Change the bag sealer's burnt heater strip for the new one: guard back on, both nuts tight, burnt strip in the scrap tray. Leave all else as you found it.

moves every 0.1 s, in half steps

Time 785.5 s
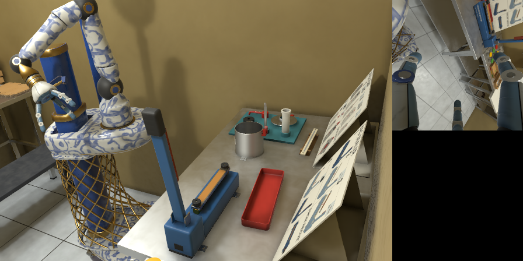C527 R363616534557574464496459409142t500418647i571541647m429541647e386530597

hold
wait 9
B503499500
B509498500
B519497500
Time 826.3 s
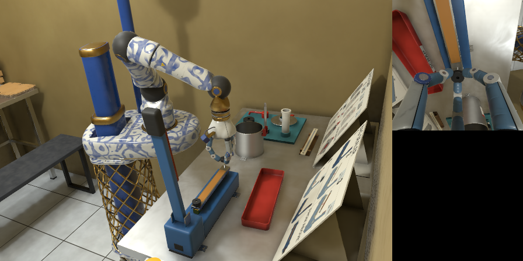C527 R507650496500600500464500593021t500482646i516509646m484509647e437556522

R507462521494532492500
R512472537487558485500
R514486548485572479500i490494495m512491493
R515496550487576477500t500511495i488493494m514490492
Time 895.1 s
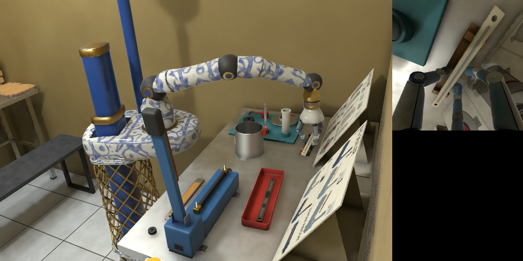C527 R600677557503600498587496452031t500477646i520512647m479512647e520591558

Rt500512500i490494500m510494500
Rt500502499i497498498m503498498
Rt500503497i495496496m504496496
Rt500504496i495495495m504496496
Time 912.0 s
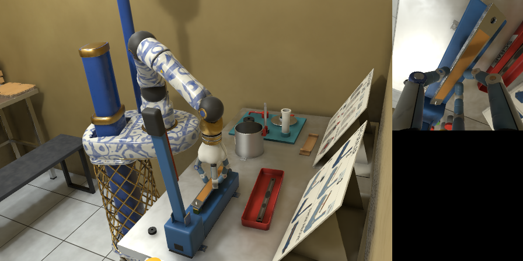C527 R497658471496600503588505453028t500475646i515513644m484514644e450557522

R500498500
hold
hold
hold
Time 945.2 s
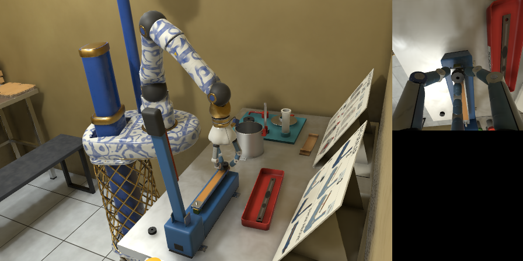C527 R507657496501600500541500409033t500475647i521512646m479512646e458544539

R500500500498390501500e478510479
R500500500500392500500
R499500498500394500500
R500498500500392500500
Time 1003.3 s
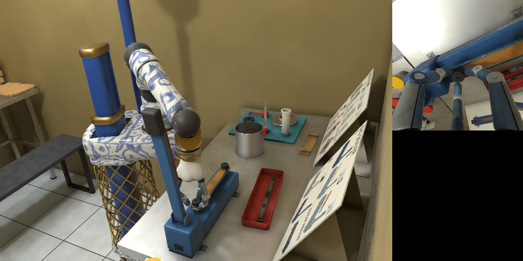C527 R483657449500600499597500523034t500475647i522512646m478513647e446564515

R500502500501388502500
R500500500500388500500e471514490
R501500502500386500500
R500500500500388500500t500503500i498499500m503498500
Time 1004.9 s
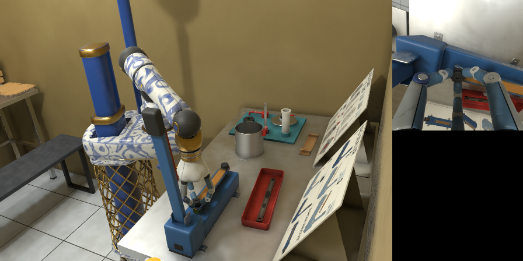C527 R484658449500600500564500577021t500481646i517509645m484510646e442566514

R500498500502614499500
R500498500502614499500m514491492
R500498500500614500500e519490508
R500498500500614500500
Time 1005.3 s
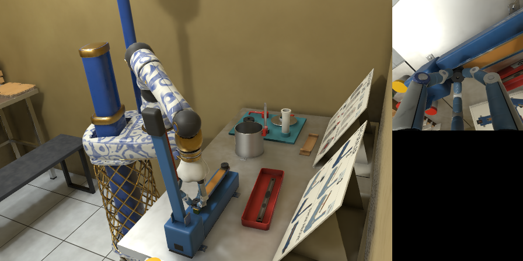C527 R483658449500600500600500505021t500482646i517509646m484509646e447564516

R500498500499616498500
R500498500499614498500
R500498500500614500500
R500498500502614499500
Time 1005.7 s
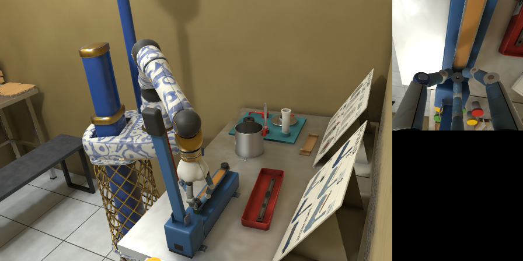C527 R483658449500600500563500422021t500482646i516509646m484509646e453562517

R500498500502614499500
R500498500499614498500
R500498500500616500500
R500498500500614500500e519498508
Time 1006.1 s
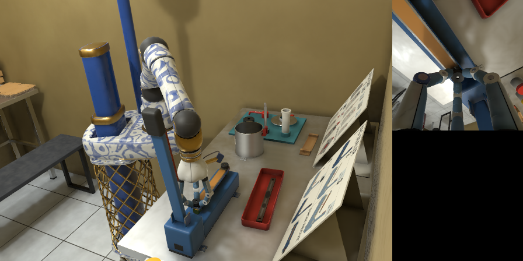C527 R483658449500600500495500400021t500482646i516509646m484509646e459561519

R500498500500614500500
R500498500499614498500
R500498500499614498500
R500498500500614500500
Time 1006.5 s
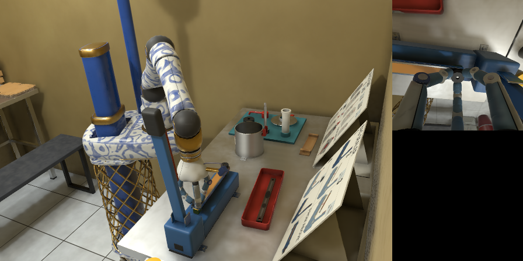C527 R483658449500600500417500444021t500482646i516509646m484509646e463561521

R500498500502616499500
R500498500500614500500
R500498500500610500500t500508497i490494495m511494495
R500498500500594500500t500503499i496498499m504498499
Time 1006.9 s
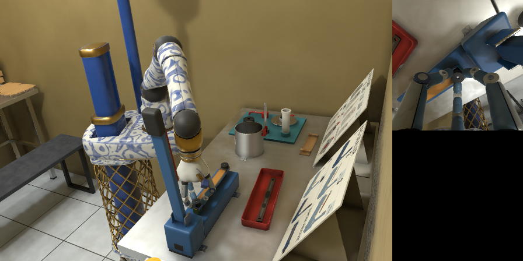C527 R483658449500600500402500521021t500481646i516509646m484509646e469562522

R500498500500566500500t500499500i501500500m499500500
R498500501500500500500t500499500i501501500m499500500
R500500500498432501500t500498499i501501499m499500499e478496495
R500500500498398501500t500498499i502501499m498501499
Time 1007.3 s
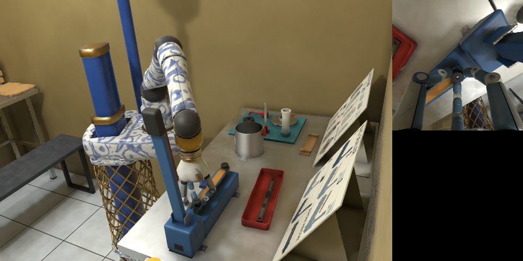C527 R483658449500600500400500508026t500479646i518511646m482510646e469562523

R500498500500394500500t500498500i502501500
R500498500500394500500m498502500
R499500498500394500500t500499501i502501501
R500500500500394500500t500498501m498501501
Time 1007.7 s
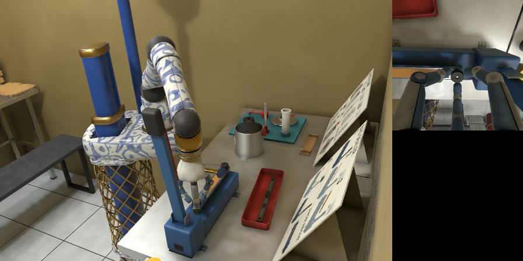C527 R483658449500600500423500436030t500477646i520511646m480511646e464562521

R500500500500394503500m499501501
R500498500498394501500i501501500
R500500500500394500500t500499500
R498500501501396502500e468502490
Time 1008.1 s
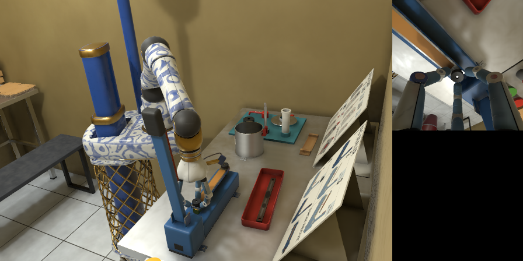C527 R483658449500600499480499402033t500476647i521512646m479512647e459561520

R500500500501394502500
R500498500500394500500
R500500500500394500500
R501500502500394500500
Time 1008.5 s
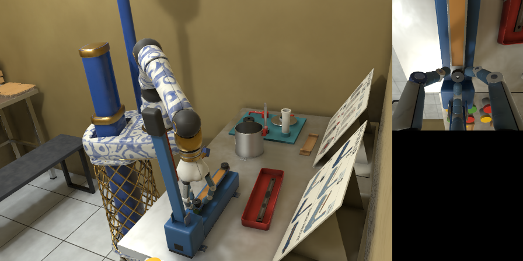C527 R483658449500600500562500422033t500475647i521512646m479512647e454562518

R500500500500398500500t500503500i498499500m503498500
R500500500498412501500t500505500i497498500m505497500
R500500500498430501500t500505500i497498500
R501500502501458502500t500504500i496498500m504498500
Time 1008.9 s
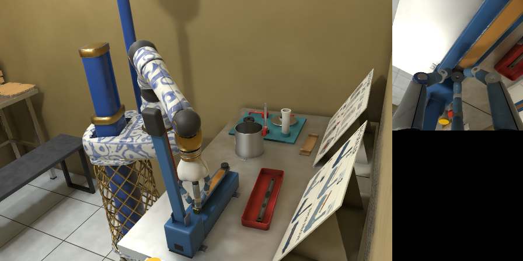C527 R483658449500600499595500469025t500480647i519511646m483510647e450563517

Rt500501500i500499500m502499499
Rt500505497i495497497m507496496
Rt500508496i491494495m512493494
R500498500500508500500t500510495i488493493m514492492
R500498500499544498500t500515493i482489490m520488488
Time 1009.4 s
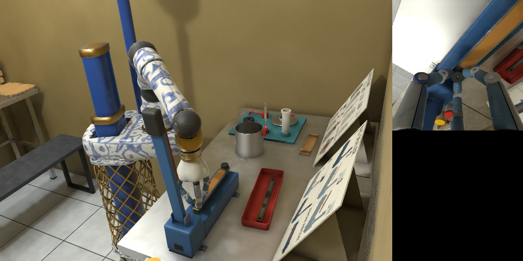C527 R483658449500600500595500470021t500481646i517510645m484509646e450563516

R500498500499584498500t500516492i480489489m521488487
R501498502500604500500t500517491i478489487m521487486e518494506
R500498500502608499500t500519490i476488485m524485484
R500498500500608497500t500522488i473487483m527483481
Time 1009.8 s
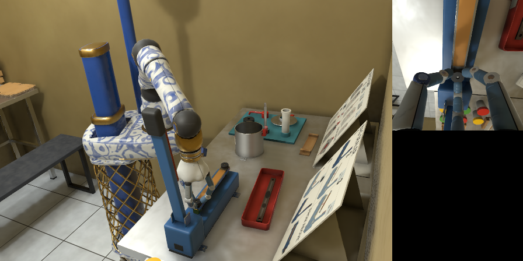C527 R483658449500600500564500423020t500482646i517508645m485509646e453562518

R500496500499604498500t500523487i472486481m527482479
R501496502500586500500t500521489i474489484m524483483
R501496502500566500500t500522488i472488482m525482481
R503496500500556500500t500523487i470488481m526481480
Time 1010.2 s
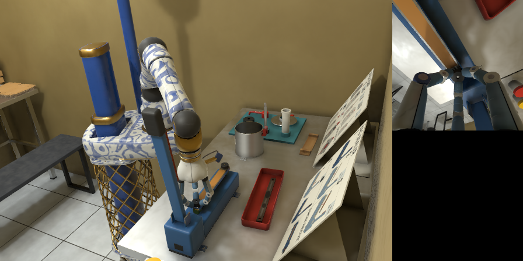C527 R483658449500600500496500400020t500482646i518507645m486510645e458561519

R502496499500554500500
R502496499500554500500i470489481m525480480
R502496499499552498500
R502496499499540498500i469490481m524478480
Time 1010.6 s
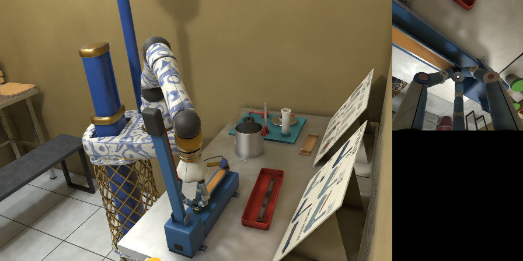C527 R483658449499600501463500407020t500482646i518507645m487511645e461561520

R502496499499526498500
R502498499500520500500i468492481m523477480
R502496499500518500500
R502496499500518500500i468494481m522475479
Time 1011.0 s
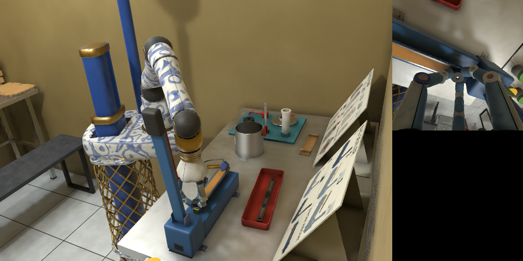C527 R483658449500600500444500417020t500482645i517505645m487512646e462561520

R500498500500518500500
R498498501500520500500i469496482m522473479
R498496501500520500500
R498496501500520500500i468497481m521471478
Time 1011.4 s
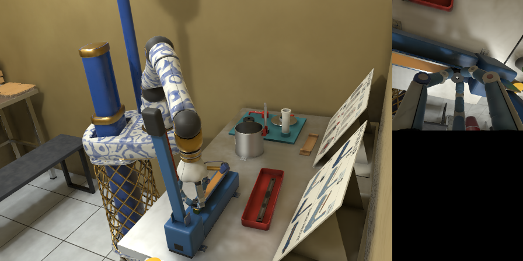C527 R483658449500600501434500425020t500482645i517506645m487513646e463561520

R500498500498520501500
R500498500497518500500
R500498500499518498500
R500500500500498500500i471491482m524476478
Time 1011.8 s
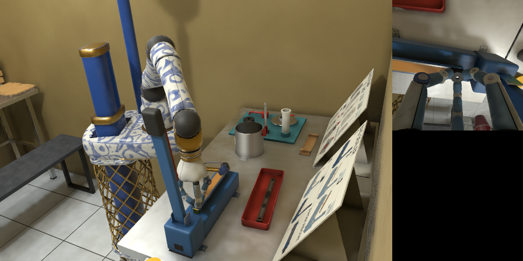C527 R483658449500600500425500434019t500482646i515510645m484508646e464561521

R500500500501490502500
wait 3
R500498500t500517492i480492489m520485487
Rt500505498i494498497m506495497
Rt500499500i500501500m499500500
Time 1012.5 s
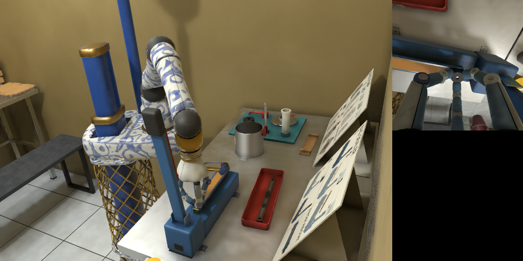C527 R483658449499600500429500430020t500482646i514510645m484508646e464561521

Rt500499500i501501500m499500500
Rt500498500i501501500m498500500
Rt500498499i501501499
Rt500494500i505503500m494503500
Rt500494500i506503501m494504500
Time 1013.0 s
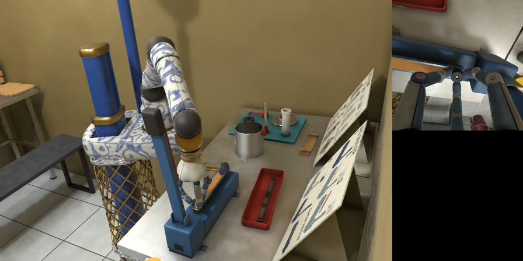C527 R483658449499600500428500430026t500478646i517512645m481509646e464561521

Rm495504500
Ri504501501m498503500
hold
hold
hold
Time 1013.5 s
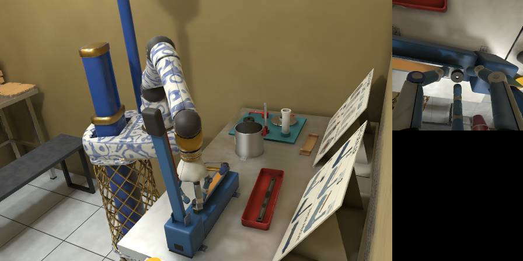C527 R483658449499600500428500430039t500473646i524514646m476514646e464561521

R500474500
R501448504497500500500t500497500i503501500m498501500
R501426520490500498500
R501414536482500494500t500497500i503501500m497502500
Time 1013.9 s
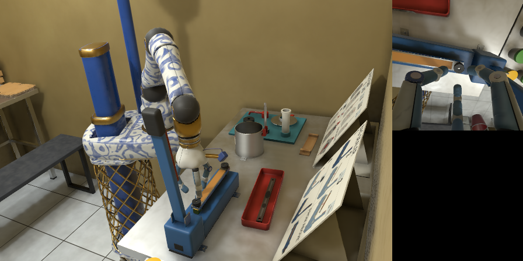C527 R484646451501600495428497431043t500470646i526515646m474514647e463556526

R502414553475500489500t500495500i504502500m496503500
R504422561471500487500t500497500m497502500
R504434561470500489500t500495500i505503500m495503500
R502444553474500490500i503502500m497502500
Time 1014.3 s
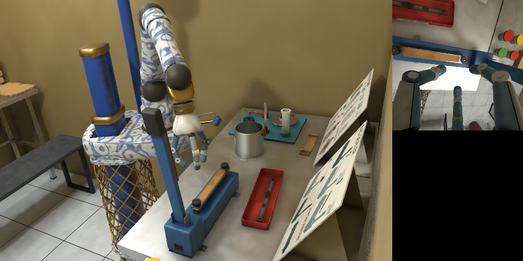C527 R484632461508597476428490432051t500466646i529517646m471517647e456539548

R502456540481500492500t500496500i503502500m496502500
R503468529488500495500i502501500
R503482516493500498500
hold
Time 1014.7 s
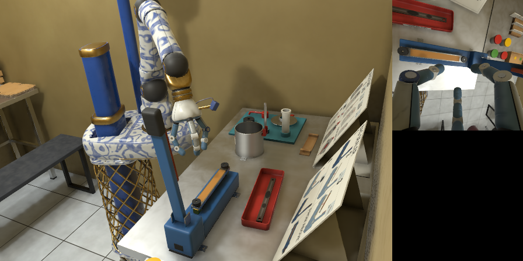C527 R485625468512593465427485433059t500463646i532519646m467519647e452534560

hold
hold
hold
hold
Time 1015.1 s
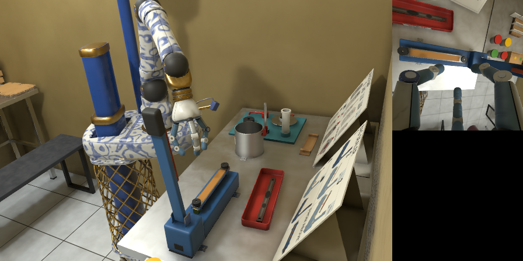C527 R485625468512593466427485433059t500462646i533519646m467519647e452534560

hold
hold
hold
hold
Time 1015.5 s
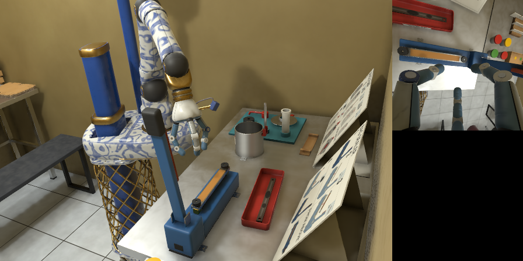C527 R485625468512593466427485433059t500462646i533519646m467519647e452534560

done
